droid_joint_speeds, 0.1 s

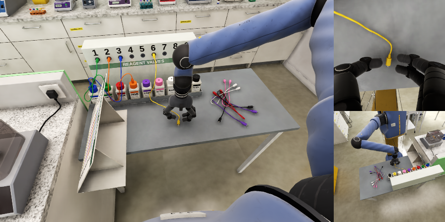R joints 101 42 -120 122 -67 -6 -87, 611 -215 832, 0 0 -100, -27 -96 0, 31, tips 0 -27 158, 15 26 160, -15 26 160. Torso joints 697. Base. Camera 131 -25 1508, 62 -16 -77, -25 -97 0

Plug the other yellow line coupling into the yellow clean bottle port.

[-0.05, -0.03, -0.02, -0.03, 0.00, -0.04, -0.03, 0.80, 0.000, 0.000, 0.000, 0.000, 0.000, 0.000, 0.000, 0.000, 0.000, 0.000, 0.000, 0.000, 0.00]
